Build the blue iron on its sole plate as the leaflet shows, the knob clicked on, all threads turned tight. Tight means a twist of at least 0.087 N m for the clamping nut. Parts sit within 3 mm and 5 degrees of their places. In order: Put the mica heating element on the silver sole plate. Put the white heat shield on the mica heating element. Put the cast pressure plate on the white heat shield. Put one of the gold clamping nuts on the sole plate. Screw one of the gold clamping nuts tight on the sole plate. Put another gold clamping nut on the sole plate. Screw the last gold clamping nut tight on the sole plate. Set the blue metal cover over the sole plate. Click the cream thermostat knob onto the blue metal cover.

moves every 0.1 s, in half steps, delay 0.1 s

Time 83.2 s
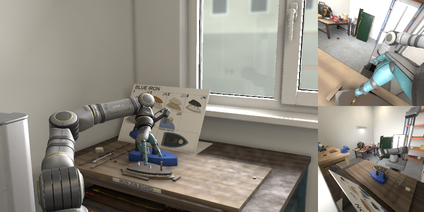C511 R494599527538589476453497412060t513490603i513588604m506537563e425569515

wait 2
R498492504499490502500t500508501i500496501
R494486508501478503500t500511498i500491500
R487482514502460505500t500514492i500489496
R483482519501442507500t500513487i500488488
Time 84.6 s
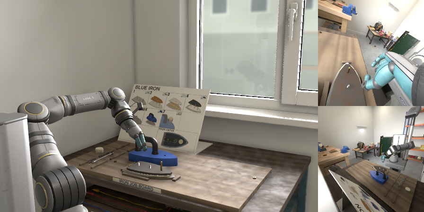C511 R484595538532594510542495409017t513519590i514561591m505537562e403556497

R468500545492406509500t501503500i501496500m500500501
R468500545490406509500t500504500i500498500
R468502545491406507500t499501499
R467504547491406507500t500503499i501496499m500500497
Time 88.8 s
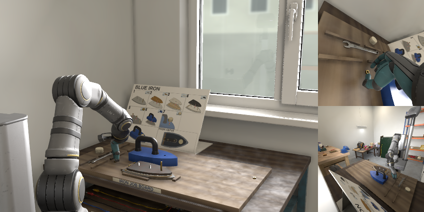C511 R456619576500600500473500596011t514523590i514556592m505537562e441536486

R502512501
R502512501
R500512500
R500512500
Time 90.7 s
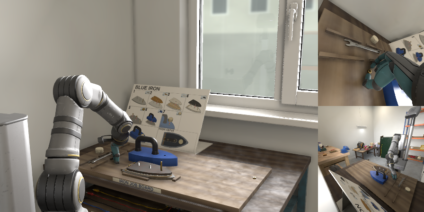C511 R456620576500600500473500596010t514523590i514555592m505537562e441536487

Ri501495500
Ri501495500
R502500501499500502500i500495500
Rt500501500i500495500
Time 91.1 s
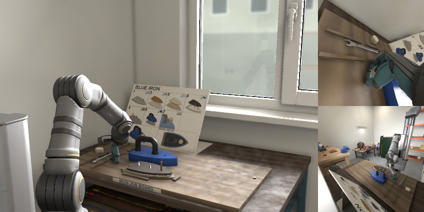C511 R456620576500600500473500596003t515528590i515549592m505537562e441536487

Rt500502500i501495500
Rt500499500i500499500
R503502499t500501499i500498498m500500499
R503504499t500503498i500497498m500500497
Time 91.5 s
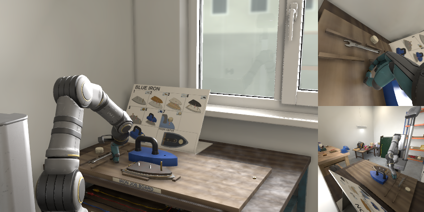C511 R456620576499600500473500596002t515527590i516547592m505537562e442536487

R503504499t501505498i501496498
R500506500m500500497
R500508500m500500497
Rt500504499
R500508500m500500497
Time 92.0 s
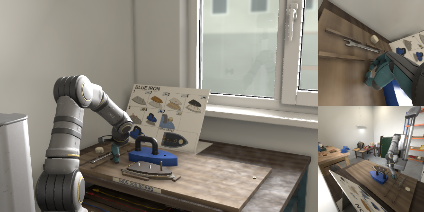C511 R456621576499600500473500596001t515528590i516546591m505537557e442536487

hold
R500506500
Ri500497499m500501498
hold
R500504500
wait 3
R500496500t501506497i501495498
R500490500t501507497i501494498
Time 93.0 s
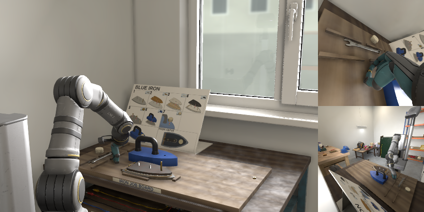C511 R456621576499600500473500596002t515528590i516546591m505538554e442536487

R500482500m500500499
R502476501t501508497i501493497
R503472499
R503472499
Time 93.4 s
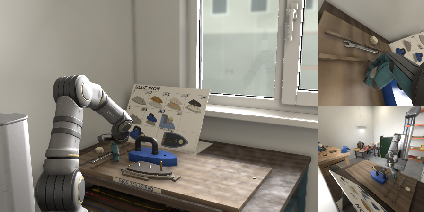C511 R456618576499600500473500596001t515528590i515547592m505538553e441536486

hold
hold
hold
hold
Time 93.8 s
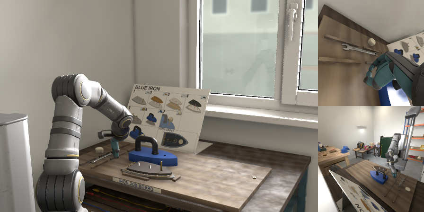C511 R456616576499600500473500596001t515529590i515547593m505538553e441535485

R502498501
hold
R502496501
R506482496500504500500
R511466489500510500500
R525454476500522500500
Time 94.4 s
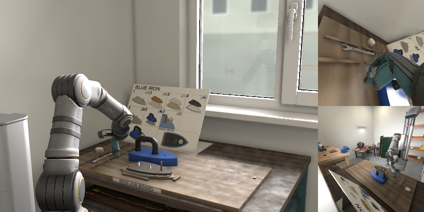C511 R456614575499600500474500596001t515529590i515547593m505538553e441535484

R540450463500536500500t501507497i502492495
R557454448498548499500
R570464436499556497500
R577476431501560498500
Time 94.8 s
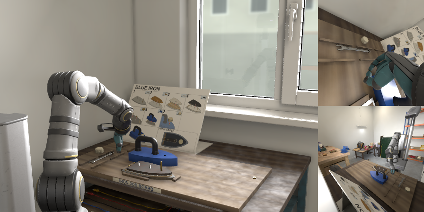C511 R462607570500600500492500600001t515528590i517546592m505538553e440531475

R581488428501560498500
R577500431500558500500
R570512436500554500500
R557524448500544500500
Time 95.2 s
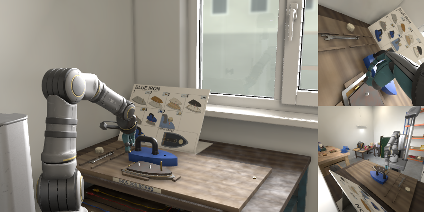C511 R474605559500600500522500597001t515528590i517546592m505538553e441529466

R542530461500532500500
R525524478
R514516488
hold
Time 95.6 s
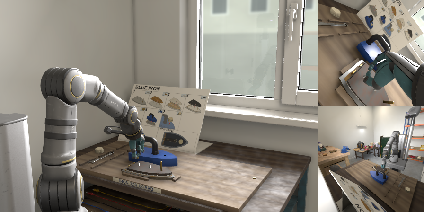C511 R480609553500600500538500592001t515528590i517546592m505538553e442529464

hold
hold
R502500501
Rt501508496i500492494
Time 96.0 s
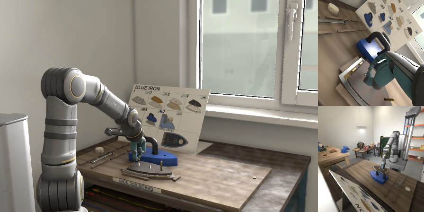C511 R480610553500600500539500592001t515528590i517546592m505538553e442529464

R504502502t502510495i501490493
R504506500t502511495
R504508500
R503508499t501511494
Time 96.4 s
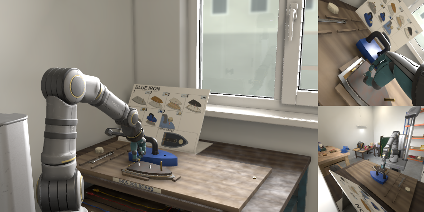C511 R481610553500600500539500592001t516528591i515546592m505538553e442529465

R502506501
R502506501
hold
hold
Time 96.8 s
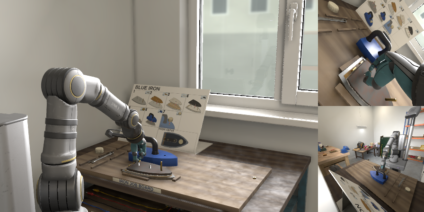C511 R481611553500600500539500592001t516528591i516546592m505538553e442529465

hold
hold
hold
R500502500
hold
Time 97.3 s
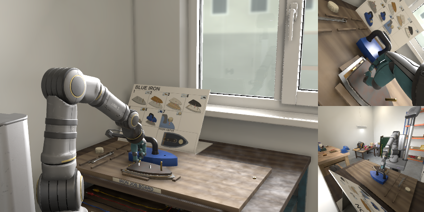C511 R481611553500600500539500592001t516528591i516546592m505538553e442529465

R500504500
hold
hold
hold
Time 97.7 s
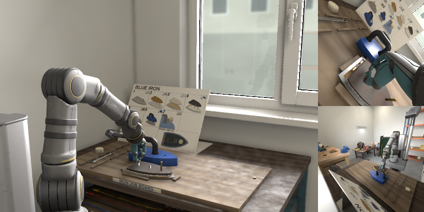C511 R481611553500600500539500592001t516528591i516546592m505538553e442529465

R499504502
hold
hold
hold
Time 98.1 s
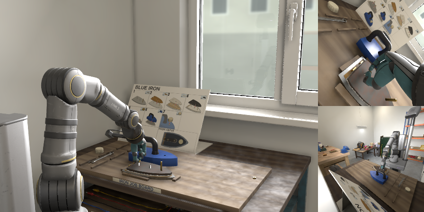C511 R481611553500600500539500592001t516528591i516546591m505538553e442529466

R502502501
hold
R503504499
hold
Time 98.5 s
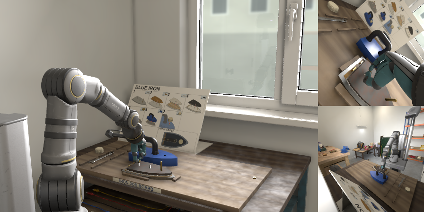C511 R481611553500600500539500592002t516528591i516546591m505538553e442529466

R501504498
hold
R498502499t500512493i502491495
R497502501
